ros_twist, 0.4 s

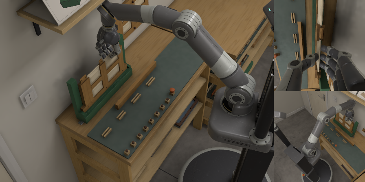R 734 -112 259, 9 -2 -100, 96 -27 9, 0, tips 0 -13 175, 30 10 178, 0 10 177, -30 10 178. Base. Camera 113 1133 1505, 24 -62 -75, -95 -31 -5

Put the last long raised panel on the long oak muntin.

twist: {linear: {x: -0.001, y: -0.001, z: -0.004}, angular: {x: 0.00, y: 0.00, z: 0.00}}
gripper: {position: 0.003}
thumb: {thumb_x: 0.000, thumb_y: -0.062, thumb_z: 0.028}
index: {index_x: 0.000, index_y: 0.033, index_z: 0.012}
middle: {middle_x: 0.000, middle_y: 0.031, middle_z: 0.012}
ring: {ring_x: 0.000, ring_y: 0.031, ring_z: 0.010}
cmd_vel: {linear: {x: 0.000, y: 0.000}, angular: {z: 0.000}}
